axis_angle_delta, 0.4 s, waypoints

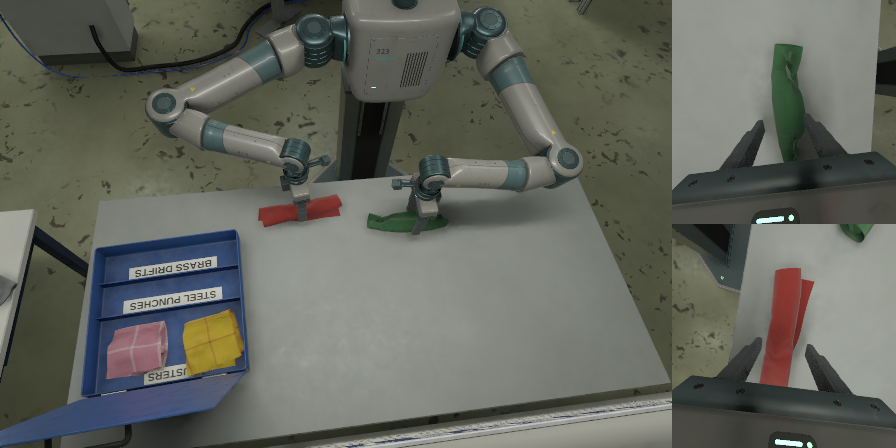R 398 -319 932, -1 0 -100, 99 14 0, 81. L 479 27 929, 0 0 -100, -100 0 0, 74. Base. Camera 1030 -316 2045, -45 8 -89, 11 99 4

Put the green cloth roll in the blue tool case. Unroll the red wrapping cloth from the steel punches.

right position: -0.2 0.0 -3.5; rotation: 0.25 -0.97 -0.02 0.1
left position: 0.3 0.0 -3.2; rotation: -0.03 0.01 1.00 0.5; gripper: 6.8
base: 0.0 0.0 0.0
